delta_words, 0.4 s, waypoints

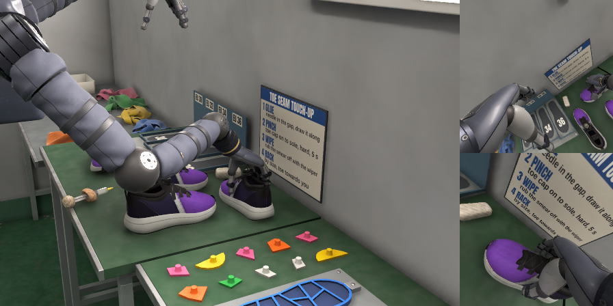R 47 586 1341, 0 100 0, 87 0 49, 76, tips 15 2 125, 21 92 125, 4 92 125, -12 94 122, -28 94 107. L -181 164 1502, 0 100 0, -90 0 -43, 96, tips 15 12 123, 21 -106 124, 4 -106 125, -13 -107 122, -28 -104 102. Base. Camera 1504, 0 34 94, 100 0 0

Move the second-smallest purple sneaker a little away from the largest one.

R left 1 down 9 tipaway 0 close 1t500500500m500500500r500500500l500500500 L right 0
